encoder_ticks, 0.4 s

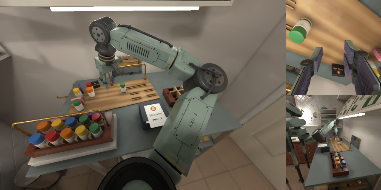R joints 50 110 -64 109 112 -92 26, 674 111 124, 21 19 -96, -64 76 2, 39. Torso joints 619. Base. Head -8 43. Camera 238 -11 420, 72 -10 -68, -13 -99 0
2622,3294,1325,3285,3317,1003,2345,39,619,0,0,2048,1960,2538

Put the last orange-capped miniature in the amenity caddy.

2432,3314,1279,3206,3257,974,2498,39,619,0,0,2048,1961,2538
